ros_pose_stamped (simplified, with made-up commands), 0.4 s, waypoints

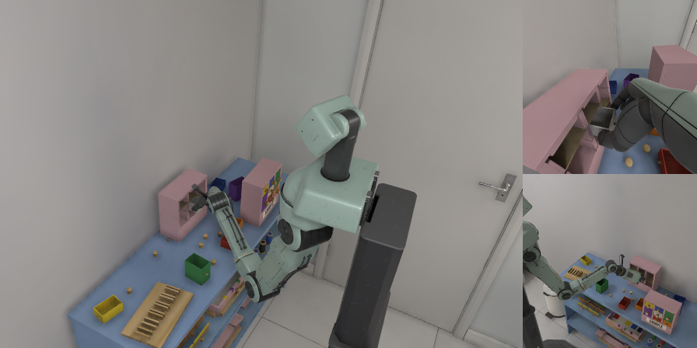R 619 -425 146, 65 -6 -76, -9 -100 0, 28, tips 20 24 148, 20 89 150, 8 54 75, -14 51 67. Base. Camera -113 918 1375, 27 -77 -57, -92 -38 8
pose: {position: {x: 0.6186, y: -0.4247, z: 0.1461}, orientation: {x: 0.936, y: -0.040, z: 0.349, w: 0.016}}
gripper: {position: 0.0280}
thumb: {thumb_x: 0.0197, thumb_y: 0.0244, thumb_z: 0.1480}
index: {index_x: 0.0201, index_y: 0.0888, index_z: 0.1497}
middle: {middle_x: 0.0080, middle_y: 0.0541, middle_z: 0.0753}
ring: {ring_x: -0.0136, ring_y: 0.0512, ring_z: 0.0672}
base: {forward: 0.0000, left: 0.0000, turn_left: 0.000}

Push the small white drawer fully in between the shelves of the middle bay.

pose: {position: {x: 0.6296, y: -0.4261, z: 0.1466}, orientation: {x: 0.937, y: -0.040, z: 0.347, w: 0.016}}
gripper: {position: 0.0121}
thumb: {thumb_x: 0.0216, thumb_y: 0.0469, thumb_z: 0.1430}
index: {index_x: 0.0228, index_y: 0.0669, index_z: 0.1447}
middle: {middle_x: 0.0080, middle_y: 0.0537, middle_z: 0.0760}
ring: {ring_x: -0.0136, ring_y: 0.0512, ring_z: 0.0671}
